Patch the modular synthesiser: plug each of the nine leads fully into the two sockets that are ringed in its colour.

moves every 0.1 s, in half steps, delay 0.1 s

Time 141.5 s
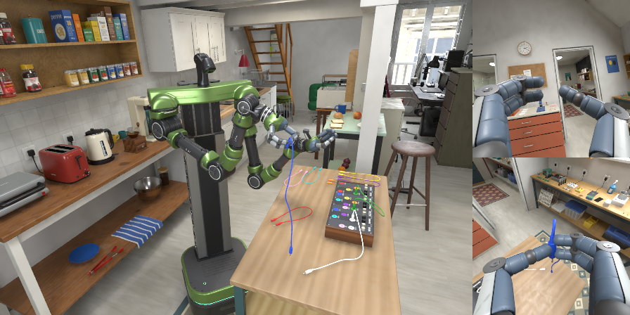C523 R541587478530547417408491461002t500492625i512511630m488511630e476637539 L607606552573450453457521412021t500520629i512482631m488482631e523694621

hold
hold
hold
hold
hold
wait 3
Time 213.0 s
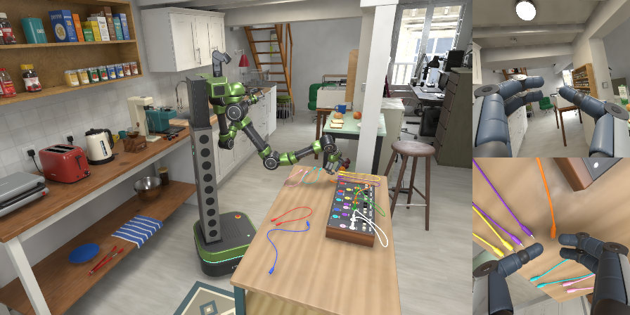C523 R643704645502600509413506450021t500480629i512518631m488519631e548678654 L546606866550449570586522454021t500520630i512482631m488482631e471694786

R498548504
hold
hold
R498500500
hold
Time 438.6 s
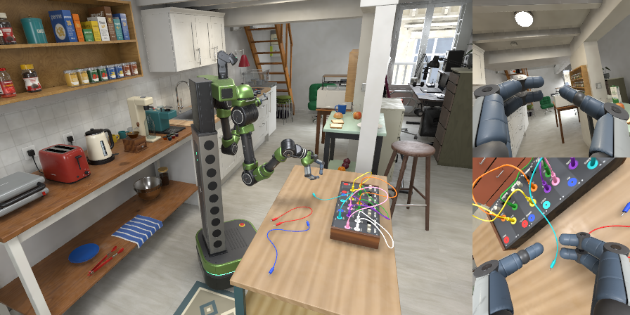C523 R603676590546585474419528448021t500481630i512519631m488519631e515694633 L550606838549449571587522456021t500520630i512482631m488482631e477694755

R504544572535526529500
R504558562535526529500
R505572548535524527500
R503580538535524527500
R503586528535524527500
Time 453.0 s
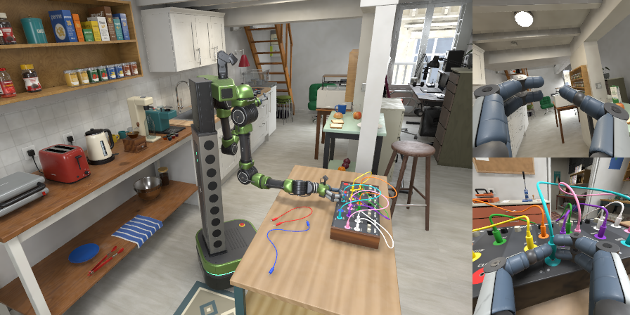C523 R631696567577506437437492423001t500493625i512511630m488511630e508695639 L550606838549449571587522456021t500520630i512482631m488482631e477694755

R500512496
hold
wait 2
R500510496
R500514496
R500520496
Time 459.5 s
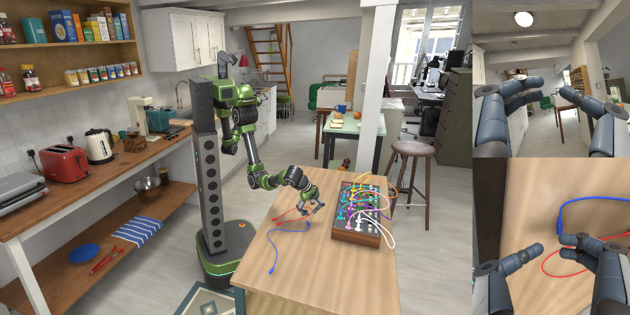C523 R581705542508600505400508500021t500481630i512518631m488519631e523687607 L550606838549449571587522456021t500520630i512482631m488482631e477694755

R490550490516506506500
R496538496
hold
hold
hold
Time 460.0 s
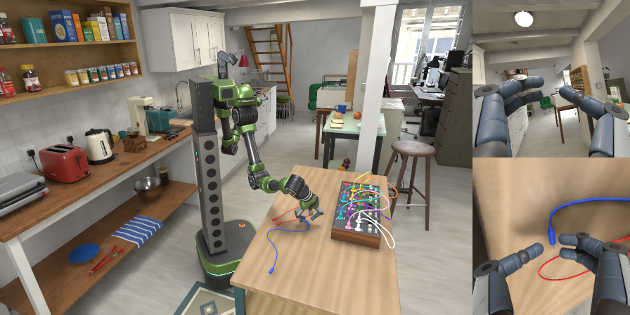C523 R579712541505599514400504504021t500481630i512518631m488519631e523687606 L550606838549449571587522456021t500520630i512482631m488482631e477694755

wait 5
R498504496500502500500
R500508496
R500512496
R500516496
R498518498500502500500
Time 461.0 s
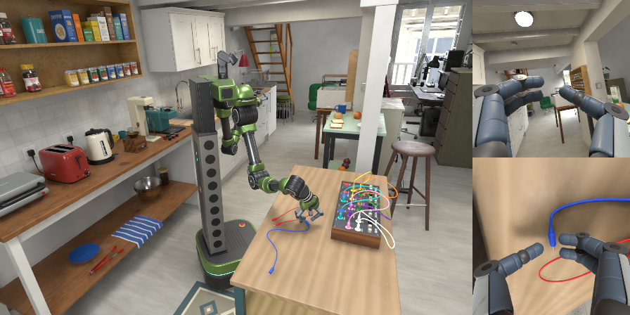C523 R579713541505599514400504505021t500481630i512518631m488519631e523687606 L550606838549449571587522456021t500520630i512482631m488482631e477694755

R498518498
R498518498
R500518496
R500518498
R500518498
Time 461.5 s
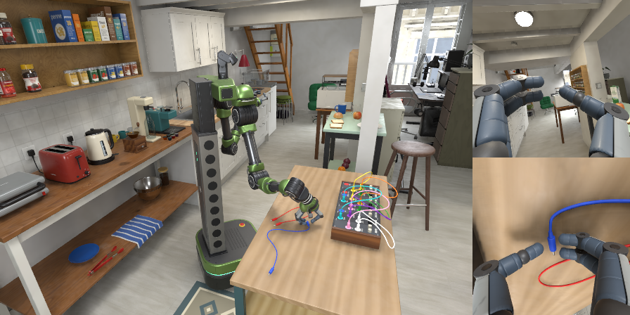C523 R579716541505599514400504506021t500481630i512518631m488519631e523687607 L550606838549449571587522456021t500520630i512482631m488482631e477694755

R498516498
R498516498
R498516496
R500518498
R500500498i500501501
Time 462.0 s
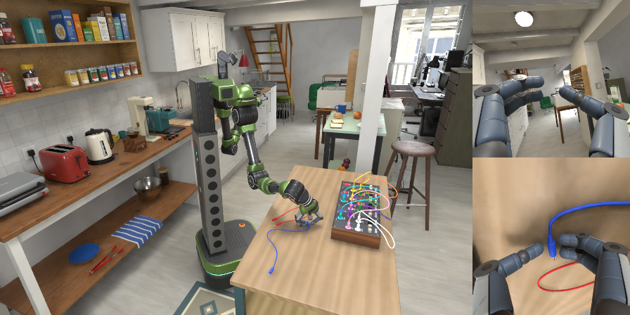C523 R579718541505599513400504506020t500481629i512518630m488519631e522688608 L550606838549449571587522456021t500520630i512482631m488482631e477694755

hold
hold
hold
Ri500501501
Ri500501501
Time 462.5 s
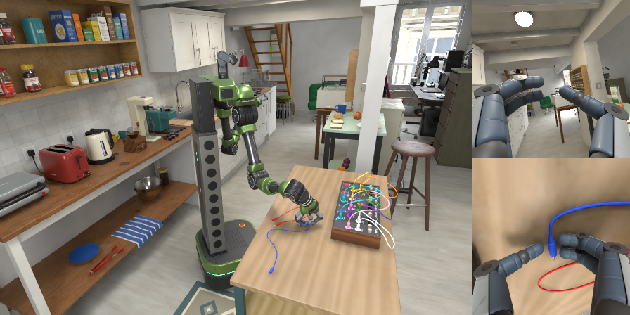C523 R579718541505599513400504506021t500481630i512518630m488519631e522688608 L550606838549449571587522456021t500520630i512482631m488482631e477694755

R498504496
R498506496
R500508496
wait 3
Rt500505500i500496501m500495500
hold
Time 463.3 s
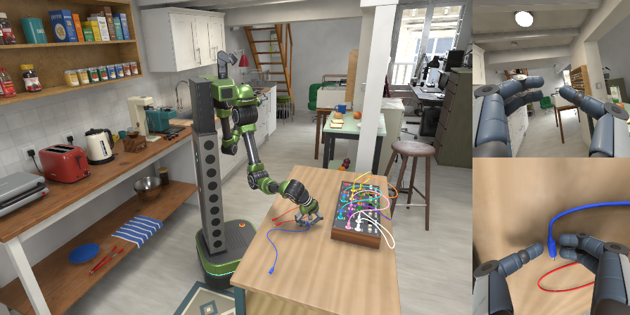C523 R579718541505599513400504506019t500482630i512518630m488518631e522688607 L550606838549449571587522456021t500520630i512482631m488482631e477694755

Rt500505500i500496501m500495500
Rt500505500i500496501m500495500
Rt500505500i500496501m500495500
Rt500505500i500496501m500494500
Rt500499500i500495500m500500499
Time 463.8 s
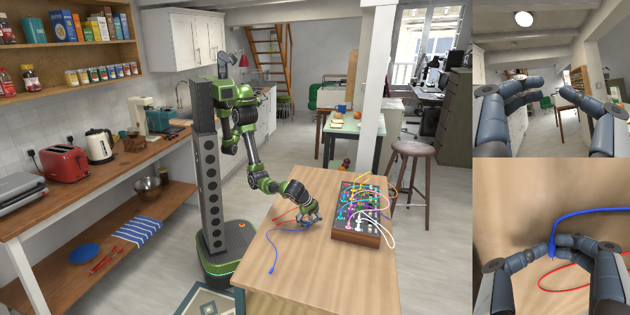C523 R579718540505599513400504506006t500488630i512512631m488511632e522688607 L550606838549449571587522456021t500520630i512482631m488482631e477694755

Rt500508494i500494497m500493495
Rt500517486i500488492m500486490
Rt500523480i500484489m500481488
R498500498t500521483
R498494498t500518486
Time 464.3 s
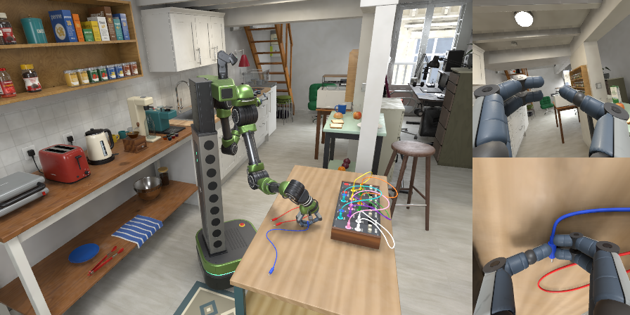C523 R579718540505599513400504506002t500492626i512511630m488511630e522688607 L550606838549449571587522456021t500520630i512482631m488482631e477694755

R498482498
R500472498t500516489i500486491m500483490
R500464498t500513492i500488493m500486492
R498462498
R498462498
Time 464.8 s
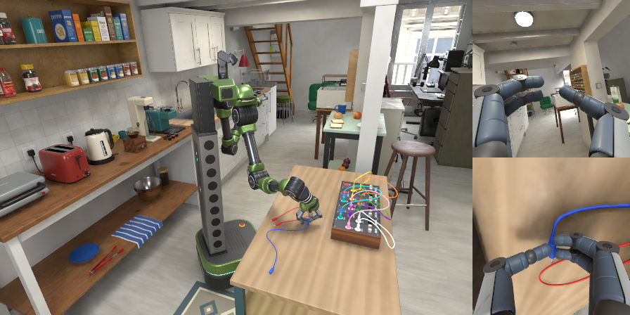C523 R579713541505599513400504506002t500492626i512511630m488511631e523687606 L550606838549449571587522456021t500520630i512482631m488482631e477694755

R498466498
R500476498
R500486498
hold
hold
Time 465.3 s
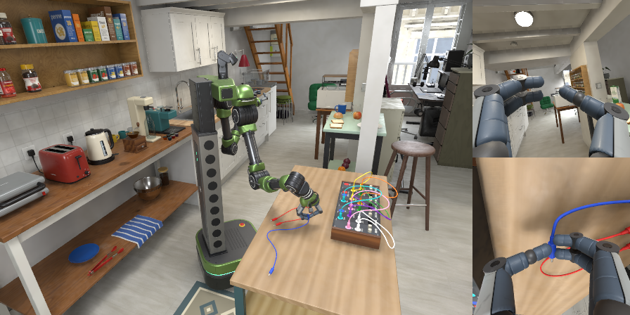C523 R579708541505599513400504506002t500492626i512511630m488511631e524686605 L550606838549449571587522456021t500520630i512482631m488482631e477694755

hold
hold
R502484506494500500500
R506466516484498502500
R511450526472496503500
R513442532462494505500
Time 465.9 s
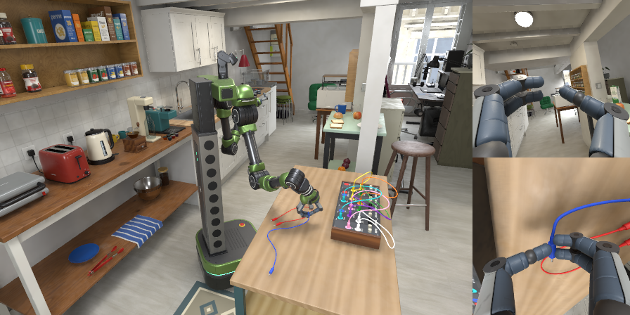C523 R580703543504600506400504504002t500492626i512511630m488511631e524687607 L550606838549449571587522456021t500520630i512482631m488482631e477694755

R513440534456494505500
R513438532454494505500
R513440534452494507500
R515440534452494507500
R515442538452492507500
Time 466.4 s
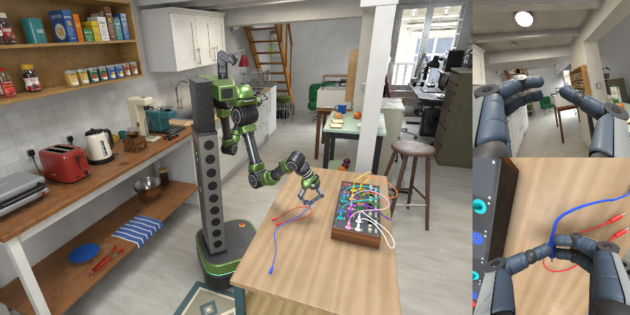C523 R583690549500597474400500499002t500492626i512511630m488511631e524690617 L550606838549449571587522456021t500520630i512482631m488482631e477694755

R517444540452492507500
R521444545452492505500
R525442551452492505500
R530440559454492503500
R534442567458490501500
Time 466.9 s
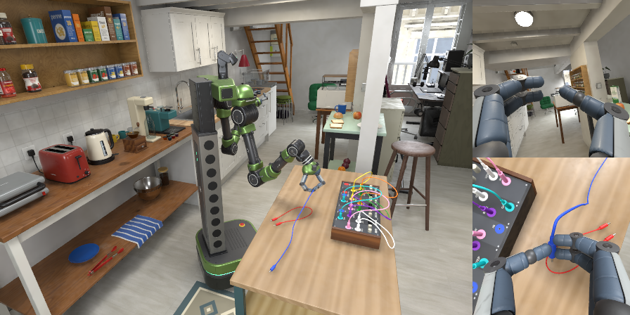C523 R588678558499582443400495495002t500492626i512511630m488511631e523692627 L550606838549449571587522456021t500520630i512482631m488482631e477694755

R540446573460490501500
R542452577462490499500
R546458581464490499500
R550464581464488499500
R554470581464486497500
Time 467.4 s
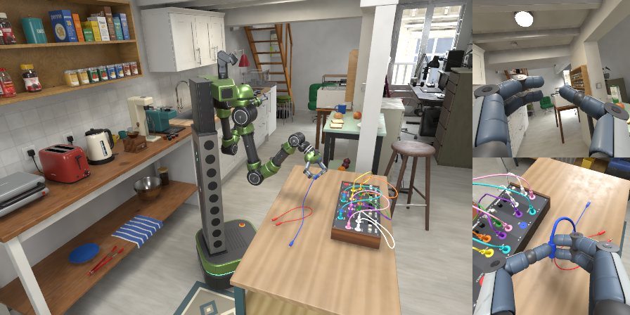C523 R597667574504564423401493489002t500492626i512511630m488511631e522694635 L550606838549449571587522456021t500520630i512482631m488482631e477694755

R558476580464482497500
R560484576466474495500
R562492570466468493500
R564502560468464491500
R569510550470462491500t500514490i500487492m500485491
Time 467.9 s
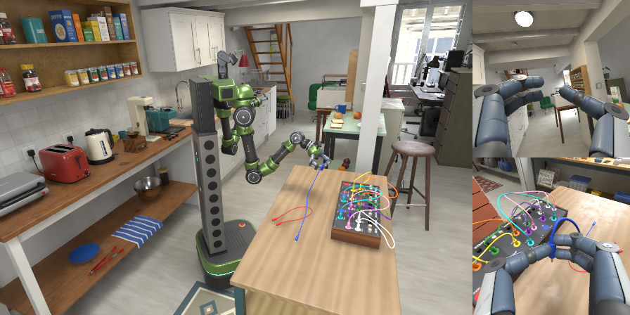C523 R610664589520543412404492474002t500492626i512511630m488511631e516694639 L550606838549449571587522456021t500520630i512482631m488482631e477694755

R577518532472460491500
R584524512472460491500t500516489i500486491m500483490
R584530482474462489500t500518486i500484489m500482488
R581532458476464487500i500483489m500481488
R574536438478466485500
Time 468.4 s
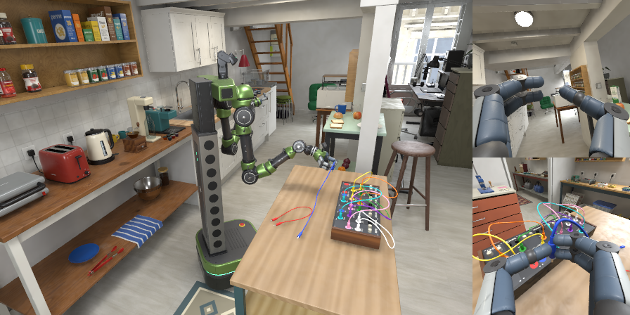C523 R627667592546524414413490451001t500492626i512511630m488511631e511695640 L550606838549449571587522456021t500520630i512482631m488482631e477694755

R566544432480468485500
R550560437482470488500
R535574449484474488500
R515588466488480490500
R502592482492488494500t500516489i500485491m500483490
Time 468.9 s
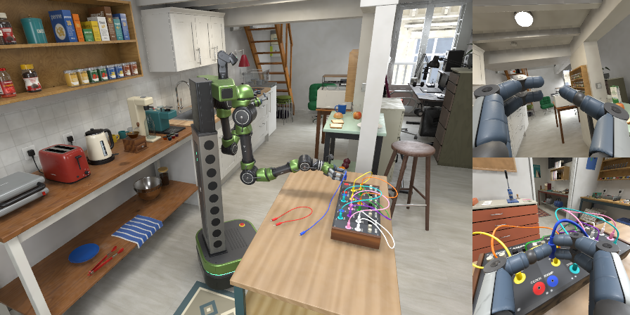C523 R638679581563509423424490436001t500492626i512511630m488511631e510695639 L550606838549449571587522456021t500520630i512482631m488482631e477694755

R496584492t500513492i500488493m500486492
R498570496
R498546496
hold
R498510496
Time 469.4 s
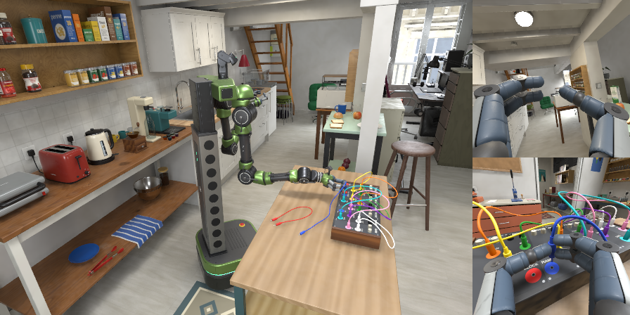C523 R638692581565507425425490434002t500492626i512511630m488511631e507695640 L550606838549449571587522456021t500520630i512482631m488482631e477694755

hold
hold
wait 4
R498504498
R496508500502500500500
R496512502504500502500
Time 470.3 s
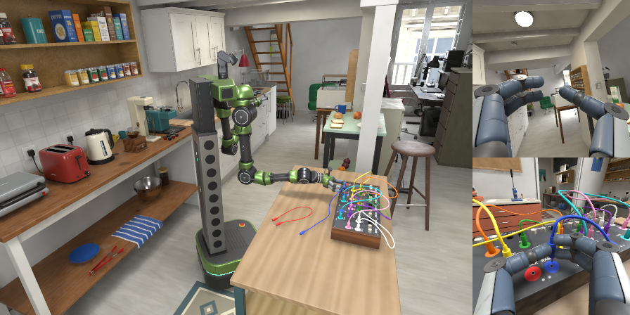C523 R638692581565507425425490434002t500492626i512511630m488511631e507695640 L550606838549449571587522456021t500520630i512482631m488482631e477694755

R498512500
R500512496
R502512492
R502512492
R500512492
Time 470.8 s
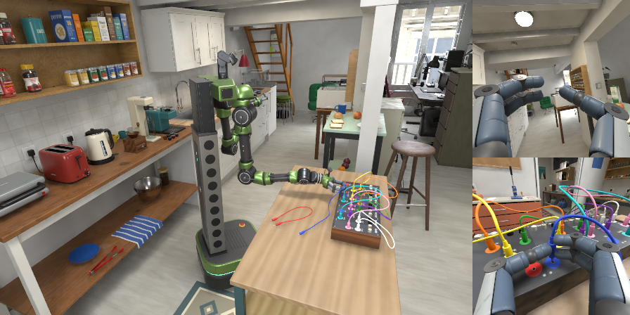C523 R638694581565509425425490434002t500492626i512511630m488511631e508695640 L550606838549449571587522456021t500520630i512482631m488482631e477694755

R498512496
R498512496t500514490i500487492m500485491
Rt500515489i500486491m500484490
Rt500516489i500485491m500483490
Rt500516488i500485490m500483489
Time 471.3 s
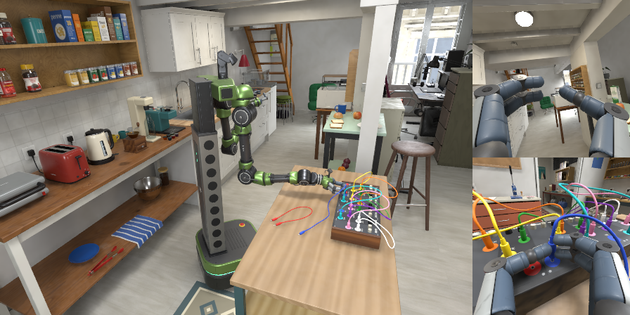C523 R638695581565509425425490434001t500492626i512511630m488511631e508695640 L550606838549449571587522456021t500520630i512482631m488482631e477694755

hold
Rt500517487i500484490m500482489
R498510496
R498514498
R496518498t500518486i500483489m500481488
R496520498
R496522500
